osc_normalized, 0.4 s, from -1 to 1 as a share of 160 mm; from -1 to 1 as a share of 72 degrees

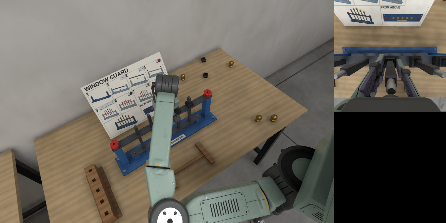R 707 -14 205, 24 -10 -97, -35 -94 1, 28. Base. Camera 350 318 874, 43 -42 -80, -78 -62 -9

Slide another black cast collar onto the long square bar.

[0.000, 0.000, -0.002, 0.000, 0.000, 0.000, 0.29, 0.000, 0.000, 0.000]
